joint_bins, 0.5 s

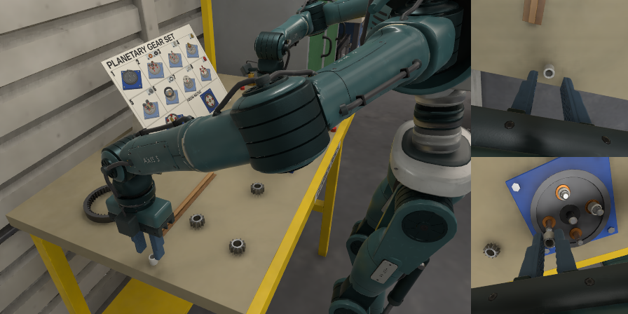R joints 71 9 -88 100 -109 92 -81, 360 41 104, 1 0 -100, -14 -99 0, 15. L joints 82 71 -109 83 91 -64 -78, 434 480 44, 0 0 -100, -100 0 0, 32. Torso joints 491. Base. Camera 58 828 563, 39 -74 -55, -90 -44 -4

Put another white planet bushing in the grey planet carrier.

126 127 126 126 126 125 127 16 127 127 128 127 128 129 128 74 128 128 128 128
